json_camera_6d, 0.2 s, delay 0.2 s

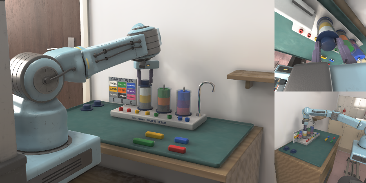R 15 -45 1519, 0 97 22, 96 -7 27, 39. Base. Camera 445, 0 -98 -22
{"arm": {"position": [0.015, -0.045, 1.519], "rotation": [-0.283, -0.212, 0.935, 0.959, -0.067, 0.275], "gripper": 0.039}, "base": [0.000, 0.000, 0.000]}

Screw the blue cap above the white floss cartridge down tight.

{"arm": {"position": [0.016, -0.046, 1.524], "rotation": [0.039, -0.223, 0.974, 0.999, 0.002, -0.040], "gripper": 0.031}, "base": [0.000, 0.000, 0.000]}
